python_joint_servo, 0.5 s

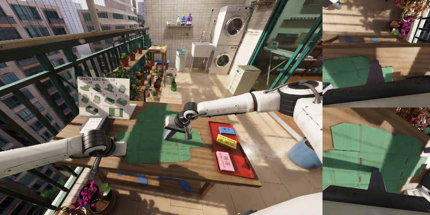R joints 91 49 -116 103 -99 42 -105, 510 -174 838, 27 30 -92, 25 90 36, 0. L joints 80 32 -101 107 -123 69 -112, 482 83 838, 33 -9 -94, 27 96 0, 0. Torso joints 381. Base. Head -18 38. Camera 152 -26 1363, 75 -24 -62, -31 -95 0
right.servo_j([1.587, 0.850, -2.018, 1.791, -1.730, 0.737, -1.834])
right.gripper.move(0.000)
left.servo_j([1.389, 0.552, -1.764, 1.876, -2.143, 1.203, -1.950])
left.gripper.move(0.000)
torso.move(0.381)
base.move(0.000, 0.000, 0.000)
head.move(-0.314, 0.665)

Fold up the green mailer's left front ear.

right.servo_j([1.562, 0.827, -2.051, 1.753, -1.733, 0.695, -1.842])
left.servo_j([1.374, 0.543, -1.773, 1.852, -2.152, 1.184, -1.964])
head.move(-0.312, 0.664)
